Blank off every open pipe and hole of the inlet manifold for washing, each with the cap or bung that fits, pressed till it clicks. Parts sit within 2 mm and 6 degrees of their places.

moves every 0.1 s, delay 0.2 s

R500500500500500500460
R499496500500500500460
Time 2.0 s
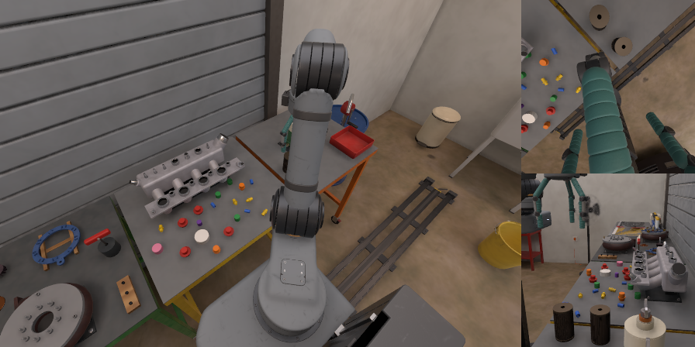C550 R534641403499600501580500560128e525551347

R498490499500500500460
R488489496500499500460
R476493491500498500460
R464502487500498500460
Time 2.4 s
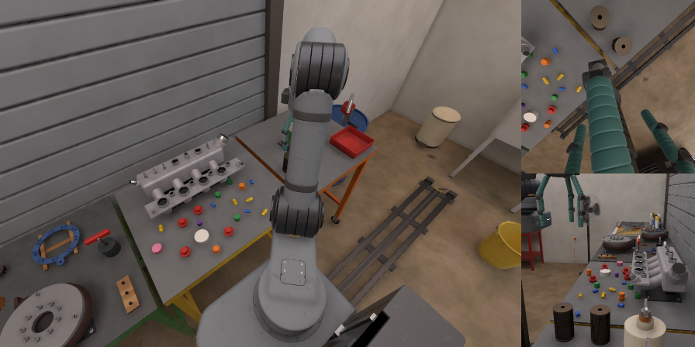C550 R532638402499600501580500560104e524550345

R456511484501497500460
R453518483501497500460
R453521483500497501460
R453522484500497501466
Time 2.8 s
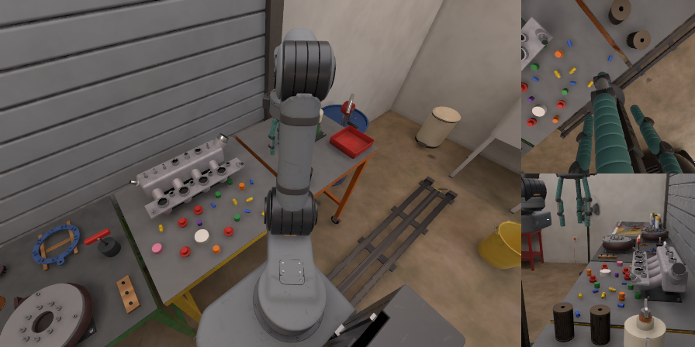C550 R514642396499600502577499563068e515547340

R454523484500497501500
R455524483501497501500
R455525483501497501500
R455525484501497501500
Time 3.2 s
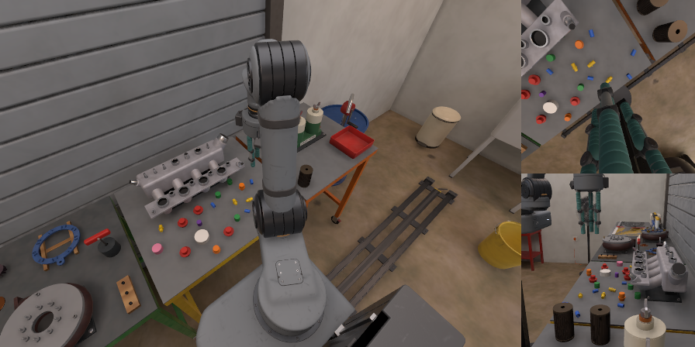C550 R494652389498600502575500567034e504547338

R456526485500497501500
R456527485500497501500
R457528485501497501500
R458530485501497501500
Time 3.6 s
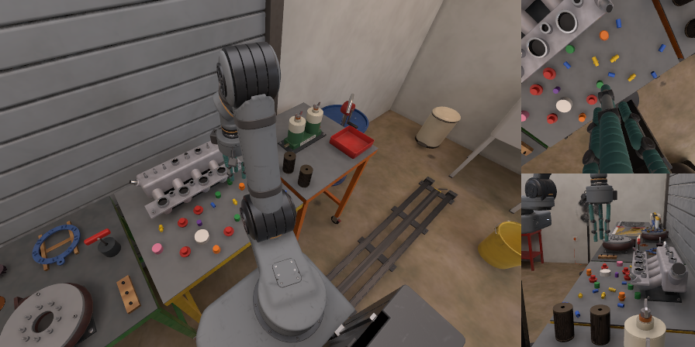C550 R474664382498600503572500570034e492549341

R460532486501497501500
R467531489501497501500
R476529492
R486524496500499501500
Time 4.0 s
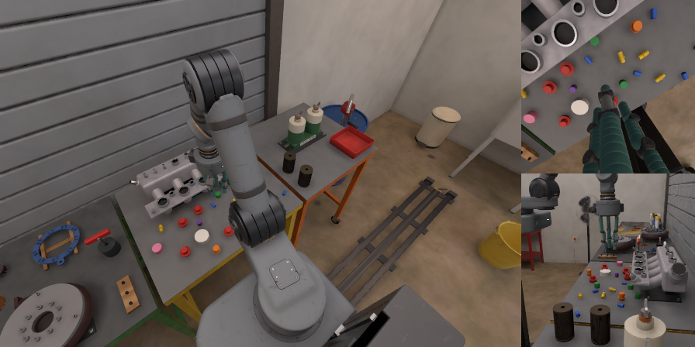C550 R457678376498600504569499573034e477555346

R494518499
R499510501
R500504500
hold
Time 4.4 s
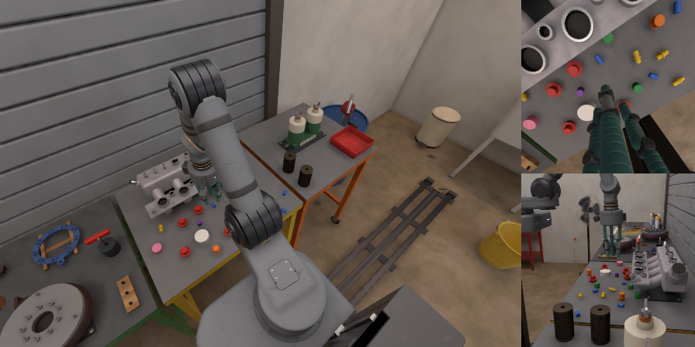C550 R453686375497600504568499573034e470560350

hold
R500499501501500500496
R500494501501499500500
R500491502502497501500
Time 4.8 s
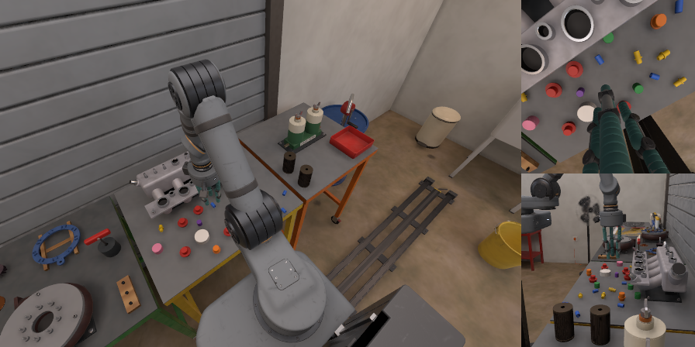C550 R453686375497600504568499573032e470560350

R497501509505493503500
R494517517508489505500
R492532523511486506500
R491539524514484507500
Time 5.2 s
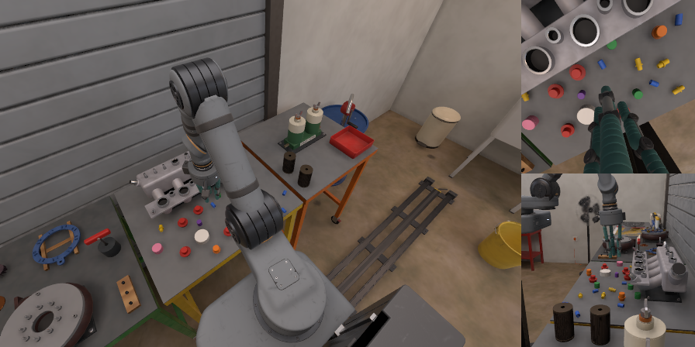C550 R451688380492599511560496580030e471561352

R492535519513485506500
R492528513510489504500
R494521508506494502500
R496515505503498501500
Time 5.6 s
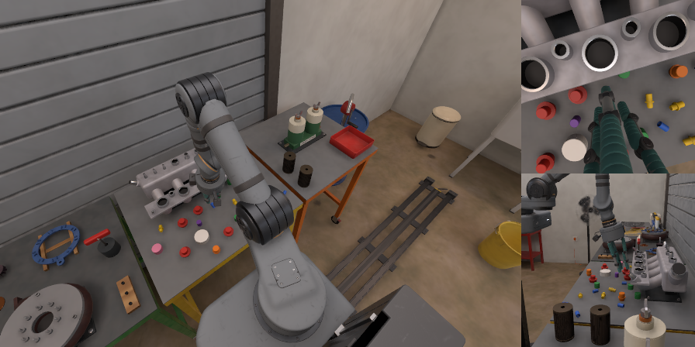C550 R448703388481595526543484589030e467574362

R498507503501499501500
hold
hold
R500500499
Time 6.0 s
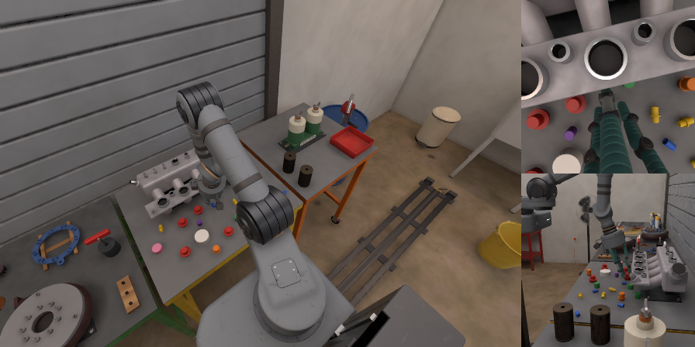C550 R447707390480594528541483589030e466578365

R500502500
R499509502
R497516505
R496518506
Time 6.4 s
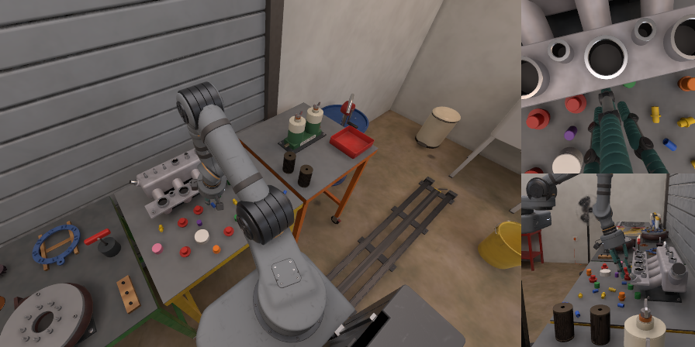C550 R447708390480594528541483589030e465580366

R496517505
R497512503
R498507502
R499503501
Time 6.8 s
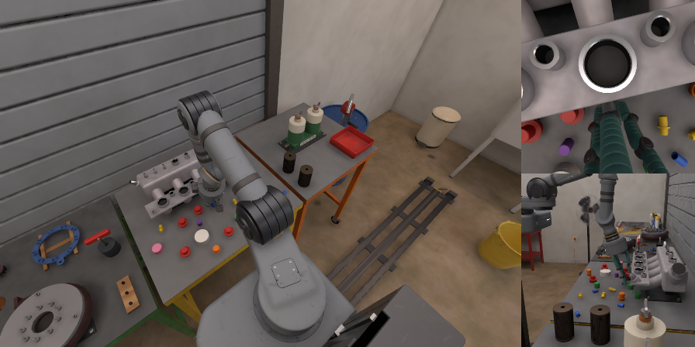C550 R446715392480594527541483589030e463587368

hold
hold
R500500500500500500485
hold
hold
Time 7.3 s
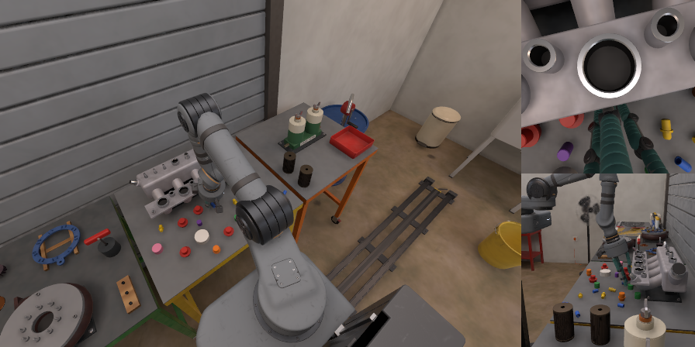C550 R445716392480594528541483589030e463588369

hold
hold
hold
hold
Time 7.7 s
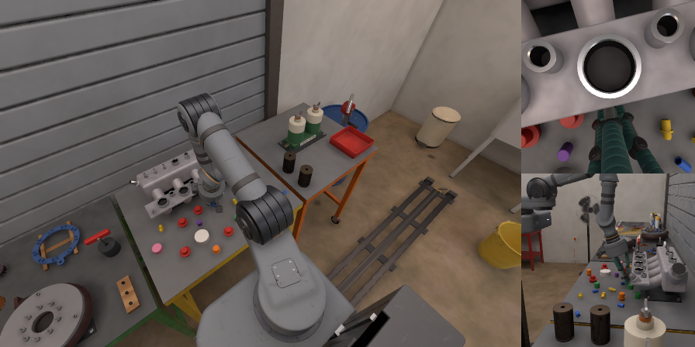C550 R445716392480594528541483589015e463588369

hold
hold
hold
R502500498
R504499495
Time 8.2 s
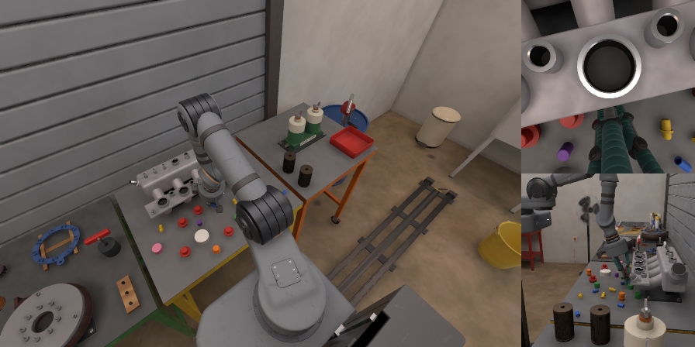C550 R445716392480594528541483589015e463588369

R506499492
R507500490
R507500490
R507500491
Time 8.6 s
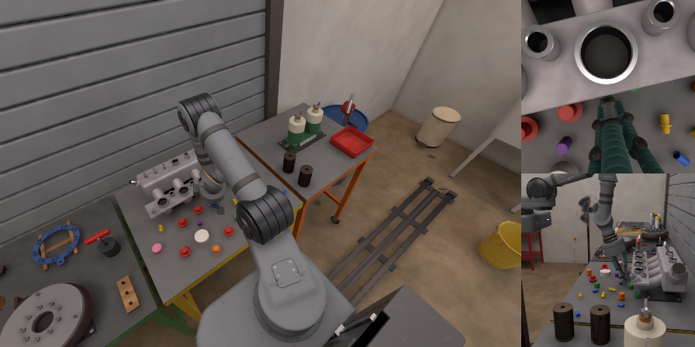C550 R448716389479594528541482589015e463587369

R506500493
R504501495
R503502497
R502502497
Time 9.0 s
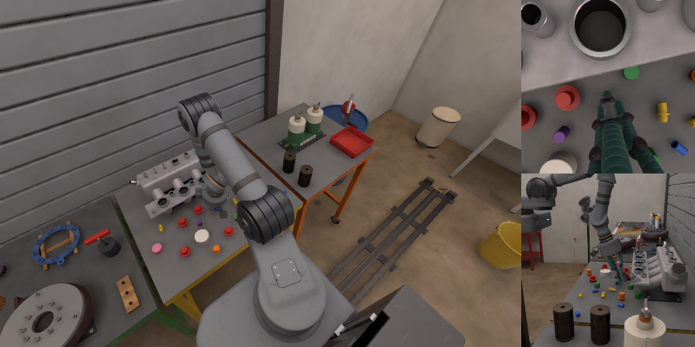C550 R450716386479594528541482589015e463588369

hold
hold
hold
hold
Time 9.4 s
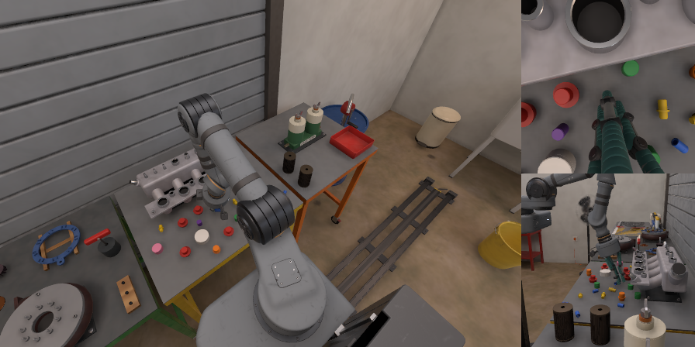C550 R451716385480594528541483589015e463588369

R500498500500500500515
R501496499
R502491497
R503485496
R504482496
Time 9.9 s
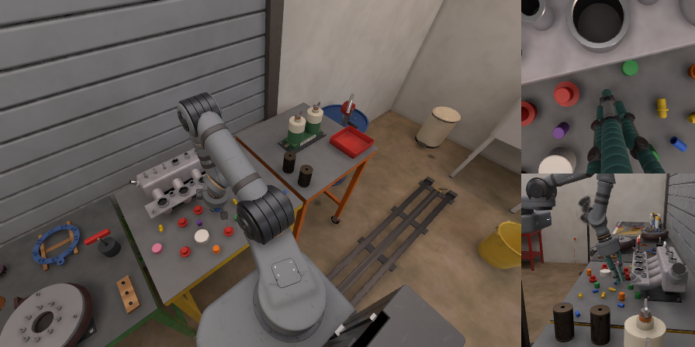C550 R451714384480594528541483589026e464586368

R504484495
R502490497
hold
hold
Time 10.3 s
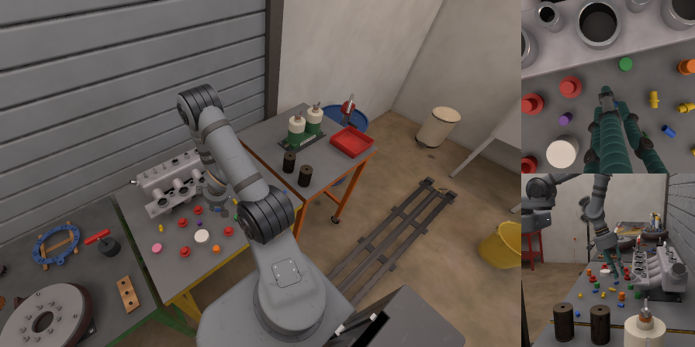C550 R452708383480594528541483589030e465579365

hold
R501495498500500500504
R501488495501501500500
R495484489504502502500
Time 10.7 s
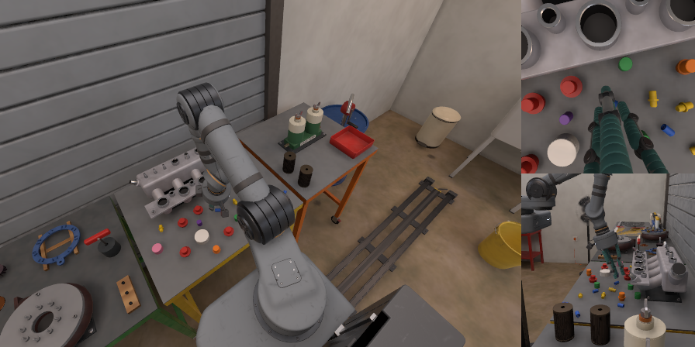C550 R453707382480594528541483589031e466578365

R488483484506503503500e484490474
R481488482507503503500e478495465
R479493482507504503500e475504461
R477496482508504504500e473506459
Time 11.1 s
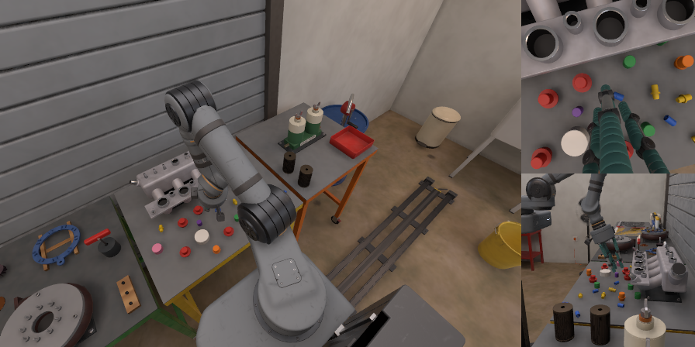C550 R448700377477591536545477586034e460575355

R470498479509504504500e468512451
R465501475510505505500e466517442
R461502474511505506500e470520438
R460503474511505506500e474522439
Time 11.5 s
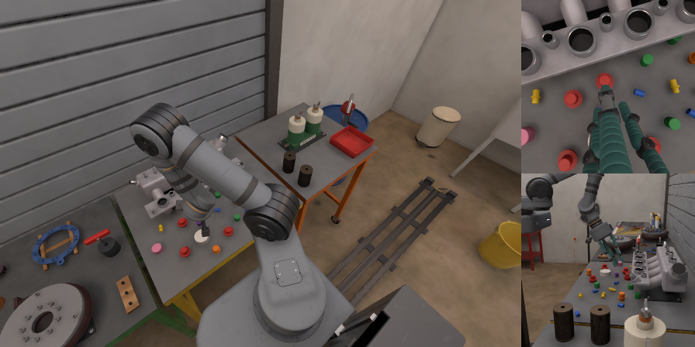C550 R435699367475583549553470579034e446579334

R460505475511505506500e471524443
R460506477511505506500e470528447
R458508480511505507500
R458510483512505508500
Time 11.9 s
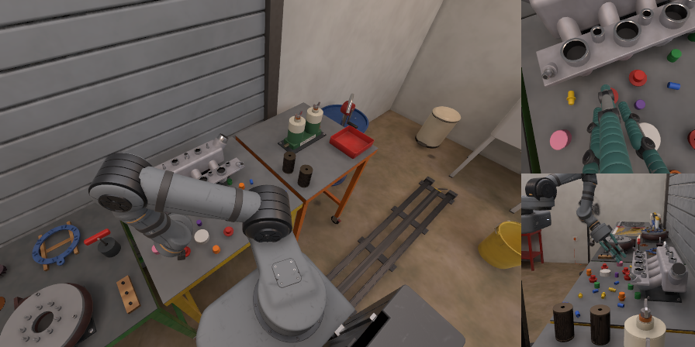C550 R418702357472571564562462569034e434590309

R466513493510504506500
R474514502507502504500
R484512509504501503500
R492509511
